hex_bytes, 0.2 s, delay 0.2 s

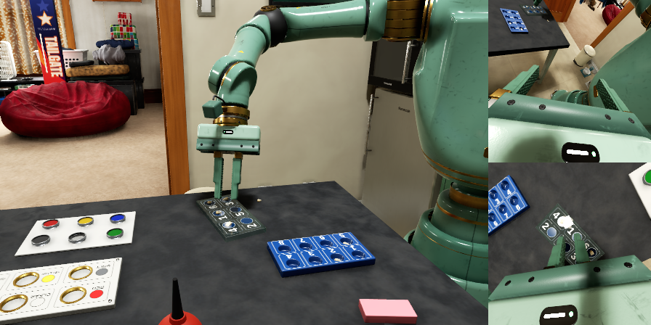R -31 269 589, -5 90 -43, -99 -1 10, 18. L 537 88 512, -70 48 53, 45 -28 85, 110. Camera 319, 0 34 94, 100 0 0

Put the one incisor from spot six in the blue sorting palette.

7698947EB862801742D5A800800800800800800000
